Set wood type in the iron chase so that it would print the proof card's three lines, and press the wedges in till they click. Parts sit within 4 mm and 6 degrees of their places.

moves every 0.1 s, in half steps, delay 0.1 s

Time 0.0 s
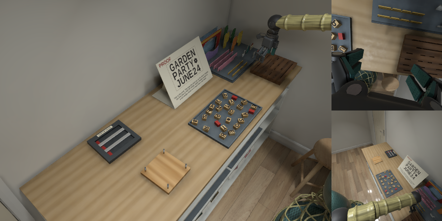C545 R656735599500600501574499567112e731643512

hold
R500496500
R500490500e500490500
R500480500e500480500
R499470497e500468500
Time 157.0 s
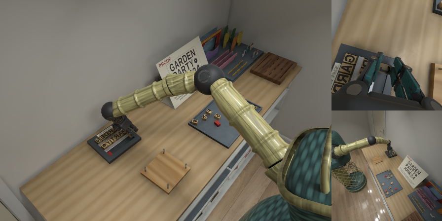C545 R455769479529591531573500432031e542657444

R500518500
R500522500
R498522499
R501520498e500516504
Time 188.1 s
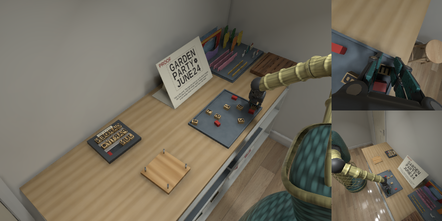C545 R636776539522591536585500448031e667638444

R491448494
R475448488e476464495
R454460479500502500500e456464502
R420474468e450480512
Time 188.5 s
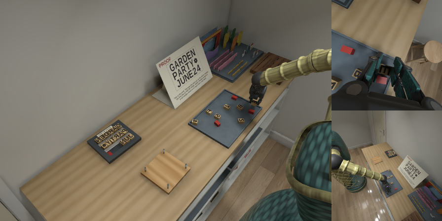C545 R634765538522590537585501448031e664629441

R395488455498504499500e449496518
R380494449e443502524
R372498448500504500500e440506525
R372500448e436508526
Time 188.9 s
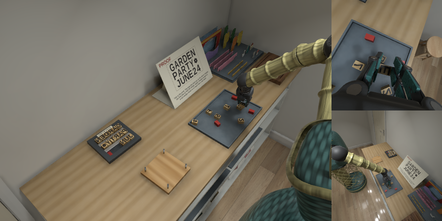C545 R615763531523591536584500446031e648621443

R374502449499504502500e435510523
R375502452e432510520
R379504453499504504500e426508518
R382506457e419504513
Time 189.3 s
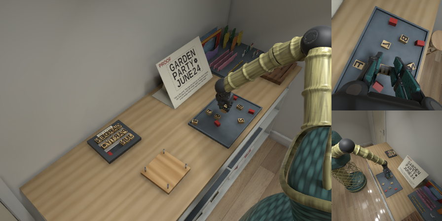C545 R583762517525590536582500443031e630619446

R385508460499504502500e415502509
R384508457497504501500e410504505
R375500452497504501500e403502500
R369494445499504502500e405502496
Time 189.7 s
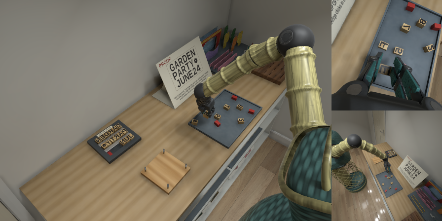C545 R560764510525591534581500441031e610620449

R372494444e406506492
R374498449500504500500e407510490
R377500452499504502500e406512488
R377502452499504502500e407514484
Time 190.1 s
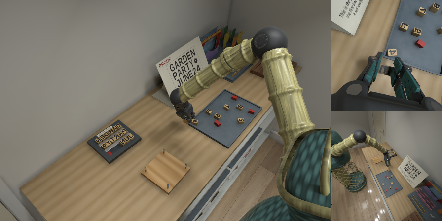C545 R529763497527591533579500438031e589621447

R374498449e408518482
R373496446500504500500e408520478
R376498450e408522476
R377502452499504502500e409528474
